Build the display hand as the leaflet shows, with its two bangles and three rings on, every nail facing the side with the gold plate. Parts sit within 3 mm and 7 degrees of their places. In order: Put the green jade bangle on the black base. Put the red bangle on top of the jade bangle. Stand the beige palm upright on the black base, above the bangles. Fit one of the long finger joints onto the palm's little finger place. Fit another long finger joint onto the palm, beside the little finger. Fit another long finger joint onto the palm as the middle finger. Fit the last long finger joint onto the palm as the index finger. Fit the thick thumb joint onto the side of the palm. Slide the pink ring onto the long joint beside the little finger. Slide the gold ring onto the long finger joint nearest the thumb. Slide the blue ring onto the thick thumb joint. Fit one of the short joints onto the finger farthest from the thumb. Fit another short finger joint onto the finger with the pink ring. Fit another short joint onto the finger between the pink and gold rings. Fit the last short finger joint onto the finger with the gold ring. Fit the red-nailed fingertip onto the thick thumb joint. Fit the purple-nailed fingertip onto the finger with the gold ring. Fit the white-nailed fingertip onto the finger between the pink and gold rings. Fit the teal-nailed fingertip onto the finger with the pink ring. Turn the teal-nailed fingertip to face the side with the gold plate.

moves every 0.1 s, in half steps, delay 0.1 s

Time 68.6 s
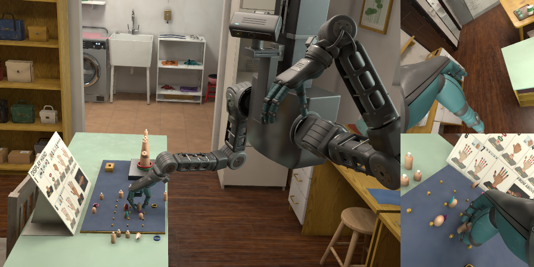C521 R454736649499600501400499491022t515529624i524566625m507566625r490540566e552697704 L559579499501600500589500545096t515512623i521394624m504394625r487393622e630603492

Ri500495500m500496500
Rt500503500i499495500m500496500
Rt500503500
Ri499498499
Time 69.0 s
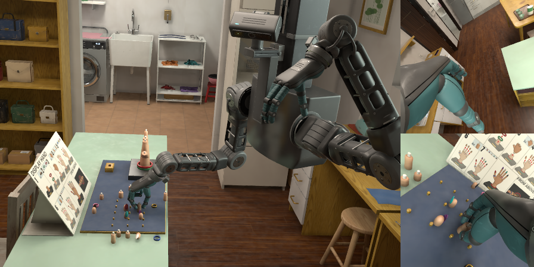C521 R454736649499600501400499491014t515532624i524560626m507561625r490540566e552697704 L559579499501600500589500545096t515512623i521394624m504394625r487393622e630603492

Rt501506498i500496498m499497498r500500498
Rr500500497
R500492500t501507498i500496499m500496499r500500497
R500480500r500500497
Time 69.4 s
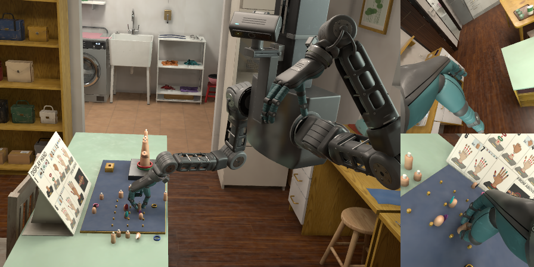C521 R454736649499600501400499491011t515533624i524559625m506559624r490540563e552697704 L559579499501600500589499545096t515512623i521394624m504394625r487393622e630603492

R499460509r500500497
R498440525t500507498i499496499r500500497
R495428549r500501497
R493422574497500501500r500501497
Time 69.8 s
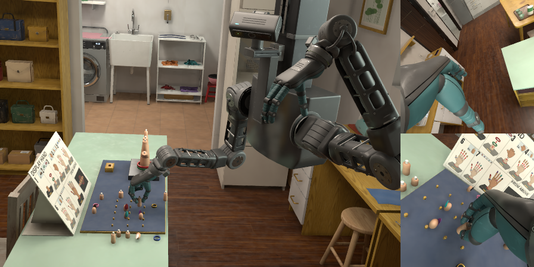C521 R454726652499600500400499491011t515533624i524559625m507559625r490540560e551695708 L559579499501600500589500545096t515512623i521394624m504394625r487393622e630603492

R493422590
R492426599498500499500
R491432603498500499500t501508498i499495499m499496498r500501499
R492436606498500499500t501510498m499495498
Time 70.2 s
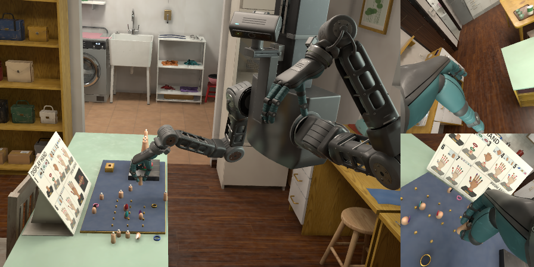C521 R452710672499600499400499491011t515533624i524559625m507559625r490541557e552690719 L559579499501600500589500545096t515512623i521394624m504394625r487393622e630603492

R491440608498500499500t501510497r500501499
R491442608498500499500i499494498r500501499
R492446611498500499500t501508498i499495499
R495448613498500499500t501506499m500497499
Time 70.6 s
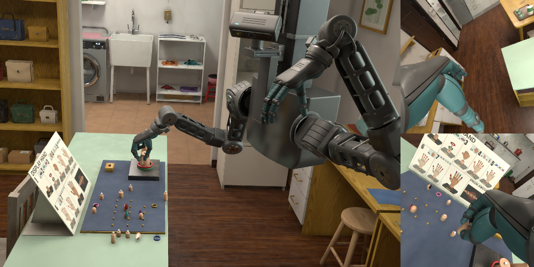C521 R450697695499600497400499491010t515534624i524559626m506559625r490543556e552685727 L559579499500600500589500545096t515512623i521394624m504394625r487393622e630603492

R497452614498500499500
R496456616498500499500t501505498i499497498m500498499r500500501
R496460616498502499500t501504499i499498499m501499500r500499502
R496464618497502501500t501502499r500499503
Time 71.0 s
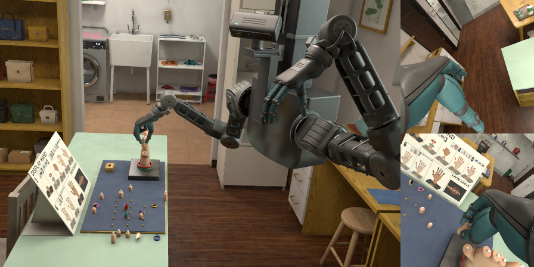C521 R448685723500600494400499491011t515533624i524559625m506559625r490543557e551681733 L559579499501600500589500545096t515512623i521394624m504394625r487393622e630603492

R497476617498500499500t501504499r500499503
R496490611498500499500m500498499
R495506587
R497524550
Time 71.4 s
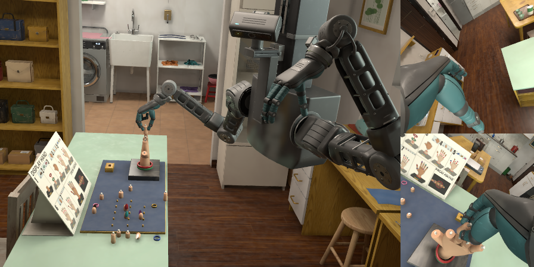C521 R448682744500600492400499491011t515533624i524559626m507559625r490542560e548677737 L559579499500600500589500545096t515512623i521394624m504394625r487393622e630603492

R499526521
R501516506t500505499i499497499
hold
hold
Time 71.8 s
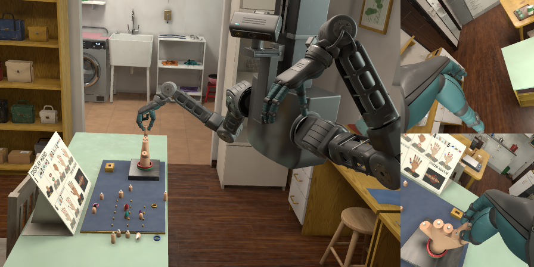C521 R447686749500600493400499491011t515533624i524559626m507559625r490542560e549677736 L559579499501600500589500545096t515512623i521394624m504394625r487393622e630603492

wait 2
Rt500504499
hold
R499500497
hold
R500500500r500500501
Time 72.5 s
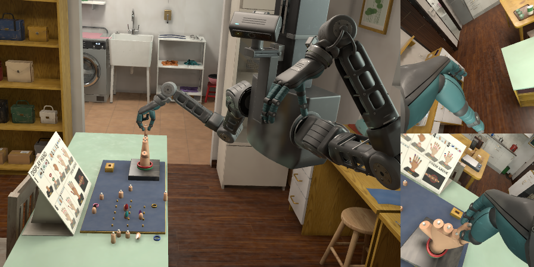C521 R447686748500600493400499492011t515533624i523559626m507559625r490542560e549677736 L559579499501600500589499545096t515512623i521394624m504394625r487393622e630603492

hold
hold
R500504500499500502500
R501506503498500503500
R501508503
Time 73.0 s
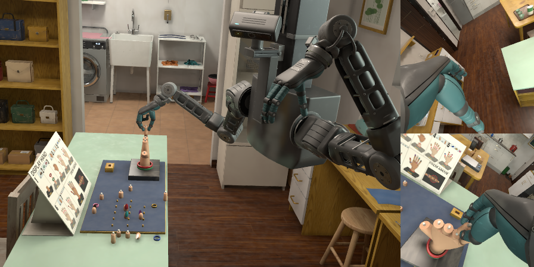C521 R447687749498600492400498492011t515533624i523559626m507559625r490542561e550678736 L559579499501600500589500545096t515512623i521394624m504394625r487393622e630603492

R500508500
R500508500
R501508498
R501510498
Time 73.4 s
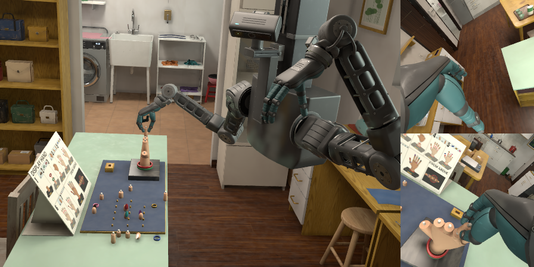C521 R447689749498600492400498492011t515533624i523559626m507559625r490542561e550679735 L559579499501600500589499545096t515512623i521394624m504394625r487393622e630603492

R499512497
R498510499
R500508500
hold
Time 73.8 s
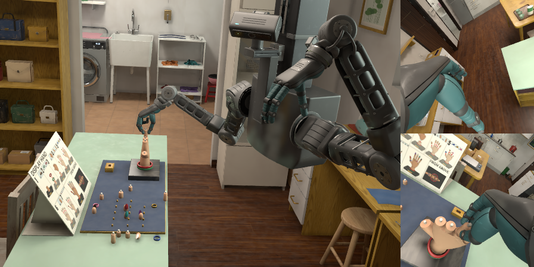C521 R447691748498600492400498492011t515533624i523559626m507559625r490542561e551679735 L559579499501600500589499545096t515512623i521394624m504394625r487393622e630603492

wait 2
Rt500502500i500499500m500499500
R500500500t501500500i500499500m500499500
R500498500t500498500i500502500m500502500
R500496500t500496500i500504500m500505500
R500488500t500491500i500511500m500511500r500500501
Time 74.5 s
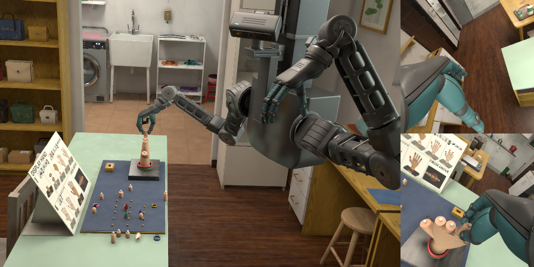C521 R447690748498600492400498492014t515531624i524560626m507560625r490542561e551679735 L559579499501600500589499545096t515512623i521394624m504394625r487393622e630603492

R501478498500496500500t500494500r500499503
R509466482500488500500m500505500r500499504
R520464458502478501500i500501500e508490510
R533482426502466501500r500500502
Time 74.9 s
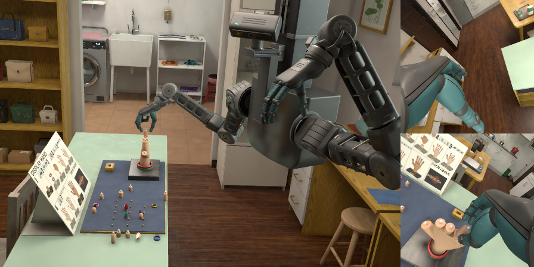C521 R449685746498600492401497486031t515524624i524570626m507570625r490541564e551677736 L559579499501600500589500545096t515512623i521394624m504394625r487393622e630603492

R543506402502454501500
R546524394501446503500
R545534399501444503500
R541538405500442500500
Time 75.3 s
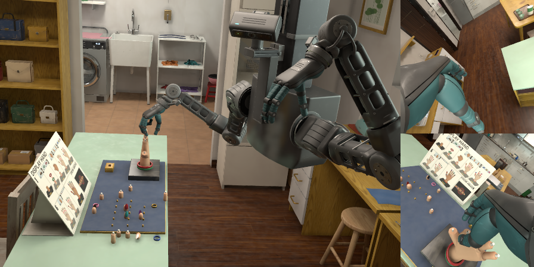C521 R458687726499600494412496453031t515524624i524569626m507570625r490541565e558680733 L559579499501600500589500545096t515512623i521394624m504394625r487393622e630603492

R539542409500442500500
R537546412501442503500
R536550414501442503500
R536552414502442501500
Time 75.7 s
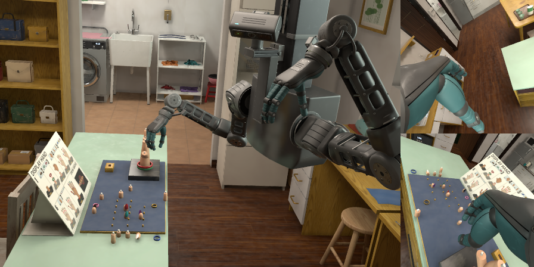C521 R466696706500600495440496420031t515524624i524569626m507570625r490541565e561681732 L559579499501600500589499545096t515512623i521394624m504394625r487393622e630603492

R535556415502442501500
R536564414501444503500r500499501
R536570416501446503500
R533576426501450503500
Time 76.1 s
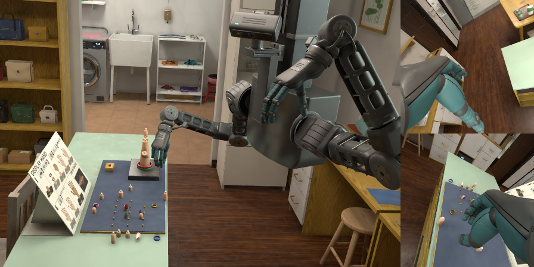C521 R474709687500600497479497402031t515524624i524569626m507570625r490540566e560681732 L559579499501600500589499545096t515512623i521394624m504394625r487393622e630603492

R525576438502458501500
R517564459500472500500
R507546481500484500500
R503524495499492502500
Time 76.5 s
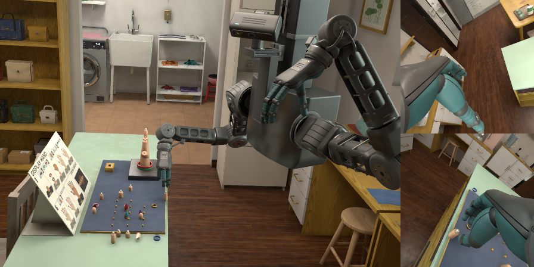C521 R479724676500600498506498400031t515524624i524569626m507570625r490540566e557682731 L559579499501600500589499545096t515512623i521394624m504394625r487393622e630603492

hold
hold
hold
R500514500
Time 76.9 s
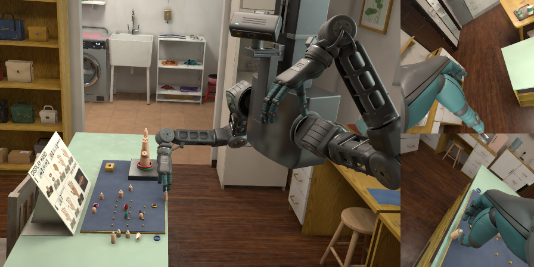C521 R479726676499600498508498400031t515524624i524569626m507570625r490540566e557682731 L559579499501600500589500545096t515512623i521394624m504394625r487393622e630603492

R501528503501502498500e504508490
R502536501
R500538500
R500530500
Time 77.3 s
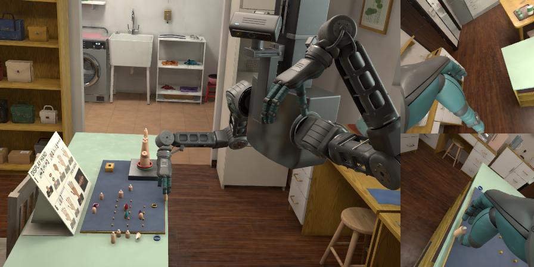C521 R480732676500600498507498400031t515524624i524569626m507570625r490540566e558683729 L559579499501600500589499545096t515512623i521394624m504394625r487393622e630603492

R500520500
R500510500
hold
hold
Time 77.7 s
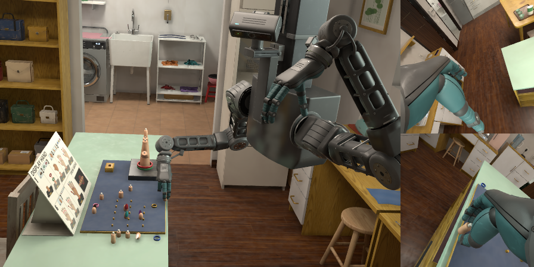C521 R479736676500600498507498400031t515524624i524569626m507570625r490540566e558684729 L559579499501600500589500545096t515512623i521394624m504394625r487393622e630603492

Rt500505500i500494500m500495500
hold
Rt500505500i500493500m500495500
Rt500505500i500494500m500495500
Rt500504500m500495500
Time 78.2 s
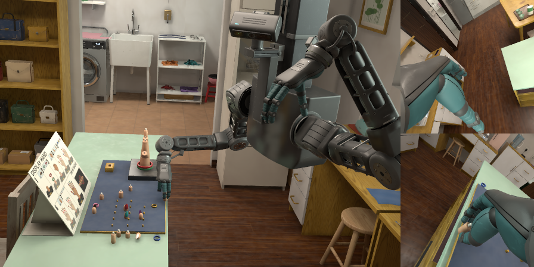C521 R479736676500600498507498400019t515529624i524562626m507564625r490540566e558684729 L559579499501600500589500545096t515512623i521394624m504394625r487393622e630603492

Rt500504500
Rt500504499i500498499m500498499r500500499
Rt501508497i499494498m499496498r500500497
R500498500
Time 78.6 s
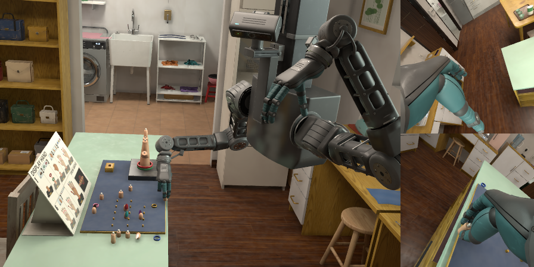C521 R479736676500600498507498400012t515533624i524559625m507561625r490540566e558684729 L559579499501600500589499545096t515512623i521394624m504394625r487393622e630603492

R500486500t500507498r500500497
R499472502500502500500r500500497
R495450511500512500500r500500497
R488430526500524500500r500500497
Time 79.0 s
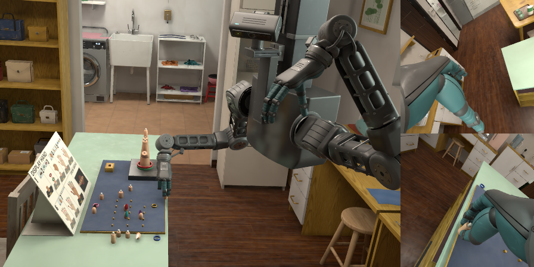C521 R479732677500600498506498400010t515533624i523557625m506560625r490540562e559683730 L559579499501600500589500545096t515512623i521394624m504394625r487393622e630603492

R479416544500536500500t501506499i500497499r500501497
R470412562500548500500e519496500
R467416571501554498500
R467424571501556498500r500501499
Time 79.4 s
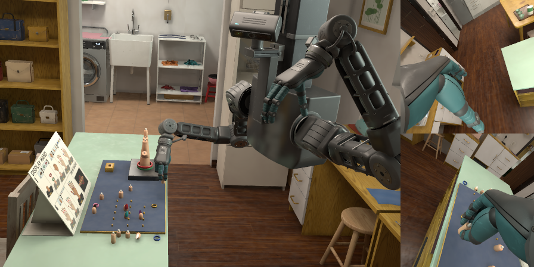C521 R473711689500600498471498404010t515533624i524557625m506560625r490541558e562681731 L559579499501600500589500545096t515512623i521394624m504394625r487393622e630603492

R466430573500556500500
R466434573500558500500t500505498m501498499r500501500
R465440575500558500500t500504499
R464442576500556500500t500503499i499498500r500500501
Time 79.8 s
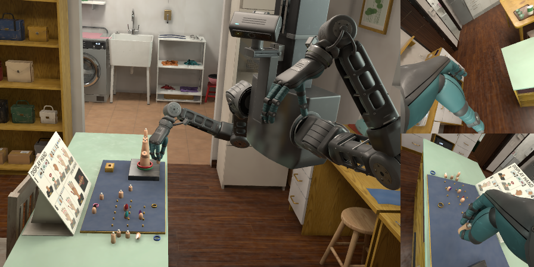C521 R467698703499600498438498422010t515533624i524557625m506560625r490542558e562681731 L559579499501600500589500545096t515512623i521394624m504394625r487393622e630603492

R462444578502556501500t501504499r500500502
R460446581503556499500r500500501
R459450588501556498500
R456454593502556501500m500499500
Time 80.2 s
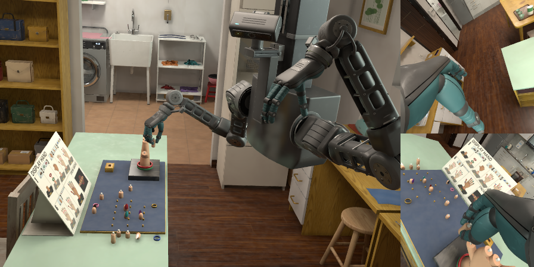C521 R458686720499600499411499454011t515533624i524557626m507560625r490542559e557680734 L559579499501600500589499545096t515512623i521394624m504394625r487393622e630603492

R456470595502550501500t500503499r500499501
R459490588502542501500
R471512560502530501500r500499502
R486526529502518501500i500498499
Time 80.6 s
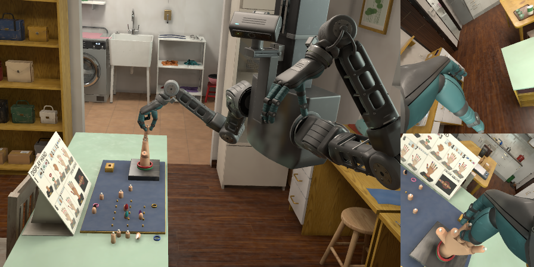C521 R449681740499600499401499488011t515533624i524557626m507561625r490541560e551678736 L559579499501600500589500545096t515512623i521394624m504394625r487393622e630603492

R497524508
R500510500t501504499m499498499
hold
hold
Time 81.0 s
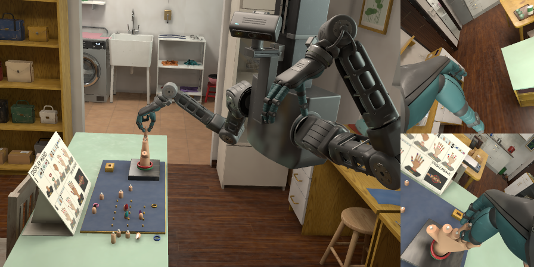C521 R448685742498600500400498493011t515533624i524557625m506560625r490541561e551679735 L559579499501600500589500545096t515512623i521394624m504394625r487393622e630603492

R499502497496500502500r500501499
R499504497491500504500t501505499i499497499
R499506497m500498499
R500508500r500500499
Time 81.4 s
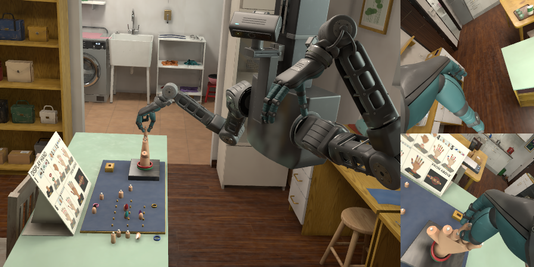C521 R448686741497600496400496493011t515533624i524557625m506560625r490542560e552680734 L559579499501600500589499545096t515512623i521394624m504394625r487393622e630603492

R500508500
R500510500t501504499
R500510500
R500512500t500504499
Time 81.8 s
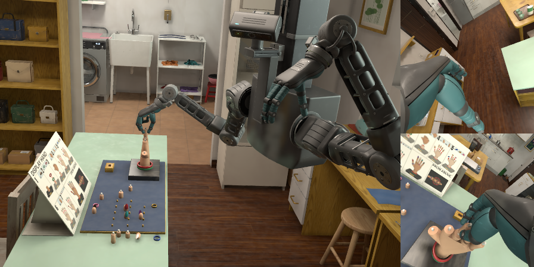C521 R448687741497600496400497493011t515533624i524557625m506560625r490542560e552680733 L559579499501600500589499545096t515512623i521394624m504394625r487393622e630603492

R500510500
R500508500
hold
hold
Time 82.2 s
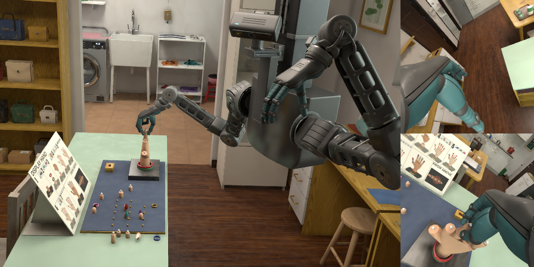C521 R448689741497600496400497493011t515533624i524557625m506560625r490542560e553681733 L559579499501600500589499545096t515512623i521394624m504394625r487393622e630603492

Rt500503500i500498500m500499500
R500500500t500501500i500499500
R500498500t500499500i500501500m500501500
R500496500t500497500i500504500m500503500
R500488500t500495500i500505500m500505500
R499478494t500492500i500511500m500509500r500499503
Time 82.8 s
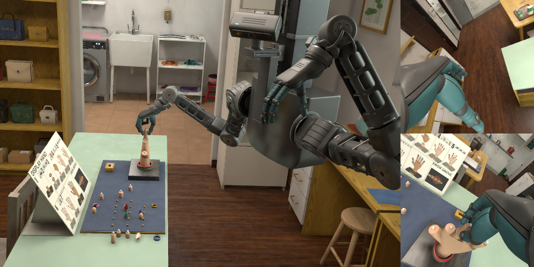C521 R448687741497600496400497493020t515528625i524562626m506564625r490541560e552680733 L559579499501600500589499545096t515512623i521394624m504394625r487393622e630603492

R497470475t500495500m500506500r500499505
R495466447
R492478415r500500503
R490494389
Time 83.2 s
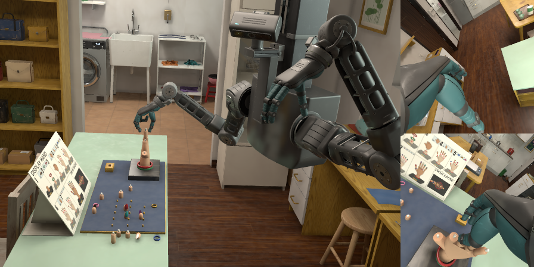C521 R447682730497600496400497493030t515525624i524569626m506569625r490540565e550680734 L559579499501600500589499545096t515512623i521394624m504394625r487393622e630603492

R490506378r500500501
R491514376501500498500
R490518378
R489522379
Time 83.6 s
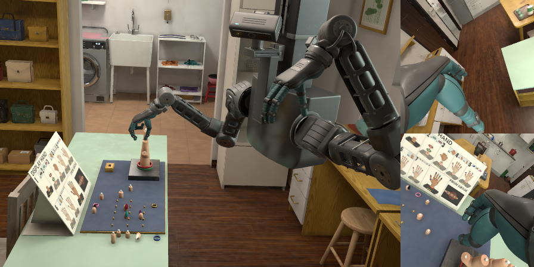C521 R445685704498600497400498493030t515524624i524570626m506569625r490540566e545682731 L559579499501600500589499545096t515512623i521394624m504394625r487393622e630603492

R489526379
R491528380502500501500
R489530382
R489532382
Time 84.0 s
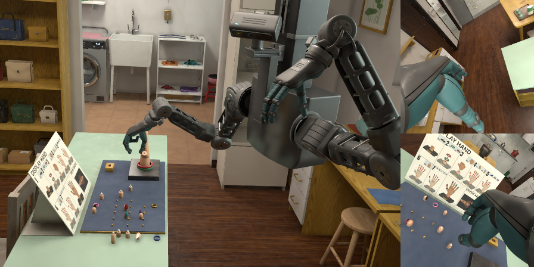C521 R443692675498600498400498493030t515524624i524570626m506569625r490540566e536684726 L559579499501600500589499545096t515512623i521394624m504394625r487393622e630603492

R489534382
R491536380500498500500
R491538383
R491540383
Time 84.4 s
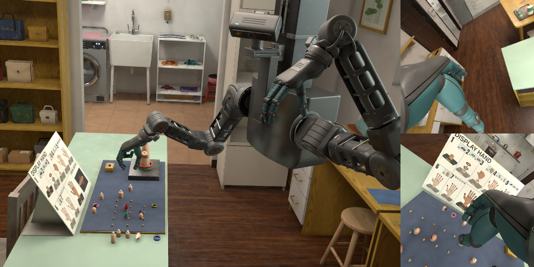C521 R441699652498600499400498492030t515525624i524570626m506569625r490540566e526688713 L559579499501600500589499545096t515512623i521394624m504394625r487393622e630603492

R490542385501500498500
R490544385
R490546385
R491550388
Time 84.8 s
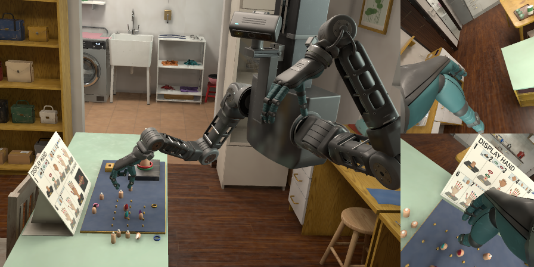C521 R439710624499600500400499492030t515525624i524570626m506569625r490540566e519692695 L559579499501600500589499545096t515512623i521394624m504394625r487393622e630603492

R490552389500498500500
R490556392
R494562401
R496564417e478488453
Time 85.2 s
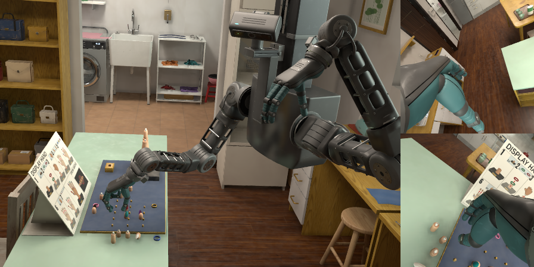C521 R437721604499600500400499492030t515525624i524570626m506569625r490540566e516692678 L559579499501600500589500545096t515512623i521394624m504394625r487393622e630603492

R496556446e476486478
R493542477e482490495
R499524494500500500500e491496504
R500508500
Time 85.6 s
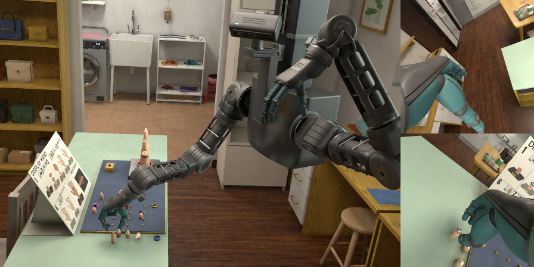C521 R437730596499600501400499492030t515525624i524570626m506569625r490540566e512690675 L559579499501600500589499545096t515512623i521394624m504394625r487393622e630603492

hold
hold
R500514500499500502500
R500530500
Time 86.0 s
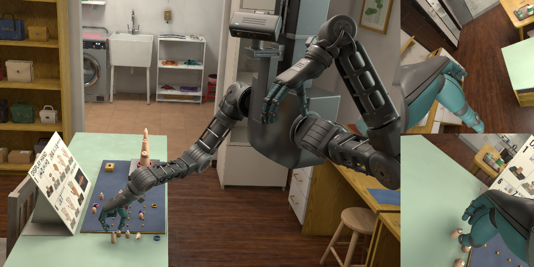C521 R437731596499600500400499492030t515525624i524570626m506569625r490540566e512690675 L559579499501600500589500545096t515512623i521394624m504394625r487393622e630603492

R503538499
R500536500
R500528500
R500520500
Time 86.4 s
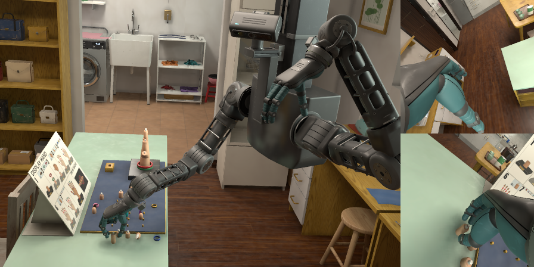C521 R437739596498600500400498492030t515525624i524570626m506569625r490540566e514691674 L559579499501600500589500545096t515512623i521394624m504394625r487393622e630603492

hold
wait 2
R499500502
hold
R499500502
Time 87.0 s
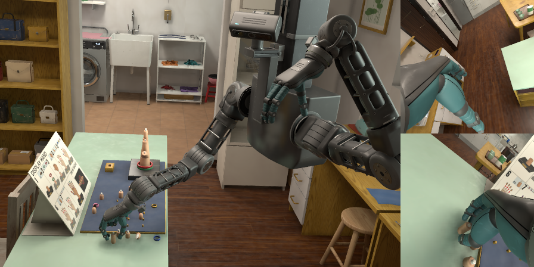C521 R437739596498600500400498492030t515525624i524570626m506569625r490540566e514691674 L559579499501600500589499545096t515512623i521394624m504394625r487393622e630603492

R499500502
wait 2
Rt500506500i500494500m500494500
Rm500490500
Rt500505500i500494500m500495500
Rt500505500i500494500m500496500
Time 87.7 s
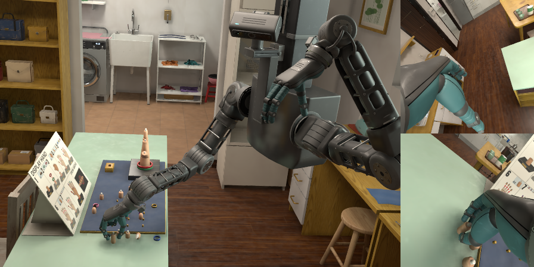C521 R437739596498600500400498492018t515530625i524564626m506561625r490540566e514691674 L559579499501600500589499545096t515512623i521394624m504394625r487393622e630603492

Rt500502500i500498500m501500500
Rt501504499i499497499m500497499
Rt501509497i499495498m500494498r500500497
Rt501511497i499494498m500493498
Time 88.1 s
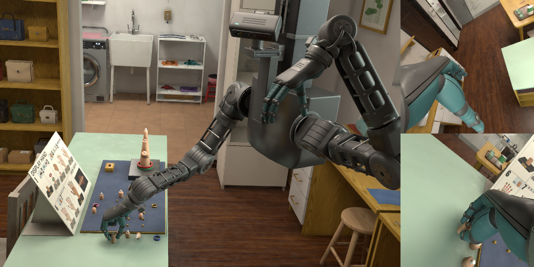C521 R437739596498600500400498492012t515533624i524561625m506560625r490540565e514691674 L559579499501600500589499545096t515512623i521394624m504394625r487393622e630603492

R500498500t501510497r500500497
R500488500r500500497
R501472503t500506498i499497499m499497499
R501454517r500500497
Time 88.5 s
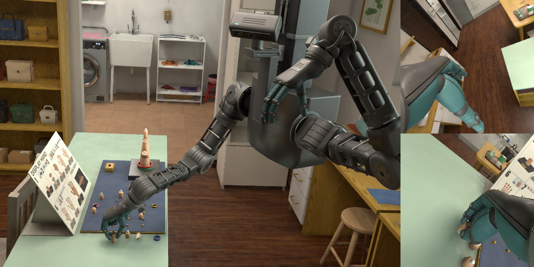C521 R437738596498600500400498492010t515534624i524560625m507559625r490541561e514691675 L559579499501600500589499545096t515512623i521394624m504394625r487393622e630603492

R503440537t500505499r500501497
R506432565m500497499
R508430588503500499500t500507498e500496575
R508436600r500501499e501492584
